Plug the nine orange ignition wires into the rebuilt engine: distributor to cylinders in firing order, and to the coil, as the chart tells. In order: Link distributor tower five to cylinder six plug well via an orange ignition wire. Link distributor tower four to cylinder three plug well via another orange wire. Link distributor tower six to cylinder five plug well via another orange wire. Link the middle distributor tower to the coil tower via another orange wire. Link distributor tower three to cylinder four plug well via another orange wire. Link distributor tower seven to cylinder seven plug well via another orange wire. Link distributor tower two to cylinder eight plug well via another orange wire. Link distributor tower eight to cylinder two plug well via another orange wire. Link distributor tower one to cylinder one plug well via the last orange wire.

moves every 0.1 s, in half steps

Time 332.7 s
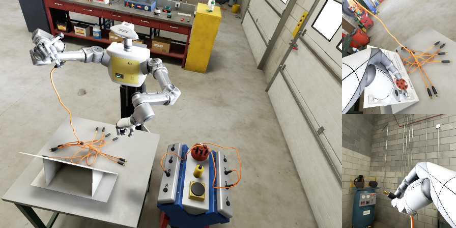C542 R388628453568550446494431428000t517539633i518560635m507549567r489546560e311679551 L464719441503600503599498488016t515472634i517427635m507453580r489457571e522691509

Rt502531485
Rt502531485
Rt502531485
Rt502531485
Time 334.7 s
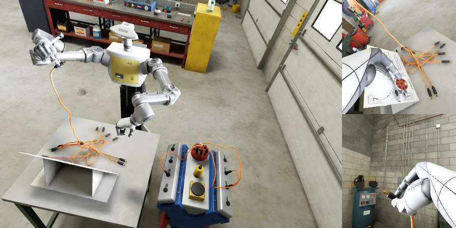C542 R388628453568550446494431428000t517539633i518560635m507549567r489546560e311679551 L464719440503600503599498488016t515472634i517427635m507453580r489457571e522691509

Rt503531485
Rt503531485
Rt503531485
Rt503531485
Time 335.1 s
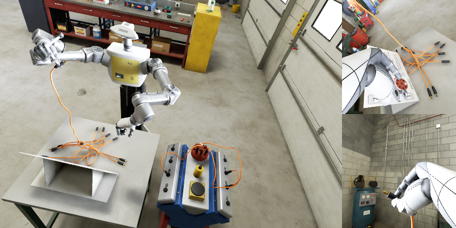C542 R388628453568550446494431428000t517539633i518560635m507549567r489546560e311679551 L464719441503600503599498488016t515472634i517427635m507453580r489457571e522691509

Rt503531485
Rt503531485
Rt503531485
Rt503531485
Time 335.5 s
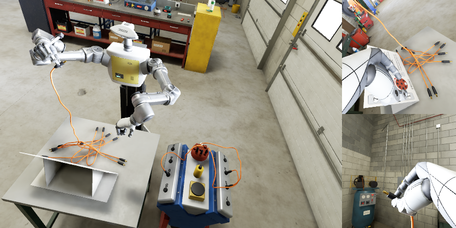C542 R388628453568550446494431428000t517539633i518560635m507549567r489546560e311679551 L464719441503600503599498488016t515472634i517427635m507453580r489457571e522691509

Rt503531485
Rt503531485
Rt503531485
Rt503531485
Rt503531485
Rt503531485
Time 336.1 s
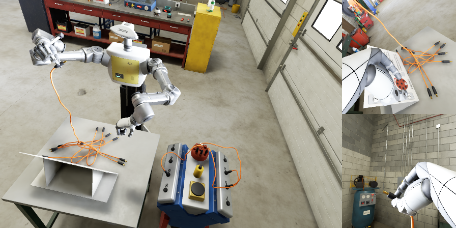C542 R388628453568550446494431428000t517539633i518560635m507549567r489546560e311679551 L464719441503600503599498488016t515472634i517427635m507453580r489457571e522691509

Rt503531485
Rt503531485
Rt503532485
Rt503532485
